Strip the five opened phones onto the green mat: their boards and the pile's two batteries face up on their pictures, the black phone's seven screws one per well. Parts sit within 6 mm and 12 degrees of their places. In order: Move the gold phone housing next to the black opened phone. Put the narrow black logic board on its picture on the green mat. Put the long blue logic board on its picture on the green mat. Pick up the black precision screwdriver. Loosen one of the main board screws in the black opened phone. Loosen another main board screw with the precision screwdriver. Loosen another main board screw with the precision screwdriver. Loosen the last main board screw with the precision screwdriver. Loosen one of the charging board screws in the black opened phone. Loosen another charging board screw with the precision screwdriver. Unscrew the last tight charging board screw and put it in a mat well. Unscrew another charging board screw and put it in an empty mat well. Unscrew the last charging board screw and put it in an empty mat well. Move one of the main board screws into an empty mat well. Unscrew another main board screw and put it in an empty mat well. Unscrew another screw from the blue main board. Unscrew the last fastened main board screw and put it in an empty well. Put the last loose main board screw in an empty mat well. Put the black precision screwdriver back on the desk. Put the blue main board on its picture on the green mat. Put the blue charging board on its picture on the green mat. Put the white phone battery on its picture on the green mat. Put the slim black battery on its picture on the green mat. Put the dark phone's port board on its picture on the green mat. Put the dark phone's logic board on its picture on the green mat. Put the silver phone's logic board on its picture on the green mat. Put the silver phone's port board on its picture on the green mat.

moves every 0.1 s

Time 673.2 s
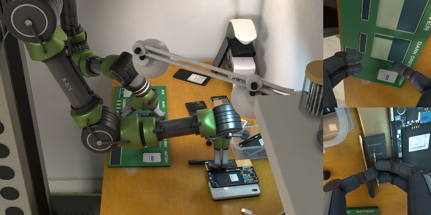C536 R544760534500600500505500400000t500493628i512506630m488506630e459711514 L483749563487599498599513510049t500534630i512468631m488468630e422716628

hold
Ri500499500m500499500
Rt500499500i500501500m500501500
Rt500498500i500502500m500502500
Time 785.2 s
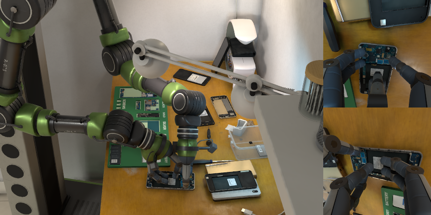C536 R507758518534594500406534500012t500485646i512514647m488514646e386711537 L518760518500600502494502400044t500530645i512470647m488470647e467706603

R500502500 L500500501
R500504500
R500506501
R499507501
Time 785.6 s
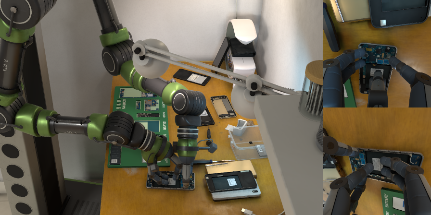C536 R507759518535594500406535500012t500485646i512514646m488513646e387711537 L519760518500600502493502400044t500530645i512470647m488470647e467706603

R499507501 L499499501
R499509501 L499497501
L499495501
Ri500504502m500504502 L499493501
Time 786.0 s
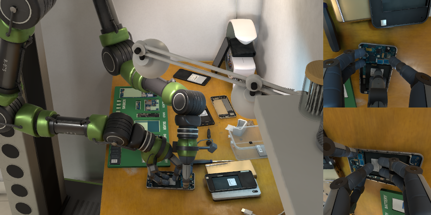C536 R507760518535594500406535500008t500485646i512510644m488510644e387711537 L519760519501600502494502400044t500531645i512470647m488470647e467706603

Ri500506503m500506503 L499489501
Ri500507504m500507504 L499486501
Ri500508504m500508504 L500490500
Ri500509505m500509505
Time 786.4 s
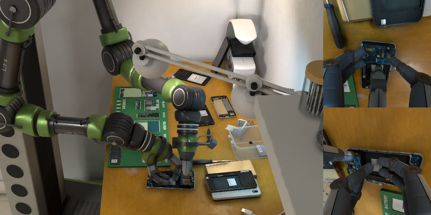C536 R507760518535594500406535500008t500485646i512510645m488510645e387711537 L518756519500600502494502400044t500530645i512470647m488470647e467706603

Ri500510505m500510505
Ri500511505m500511505
Ri500511504m500512504
Ri500512504
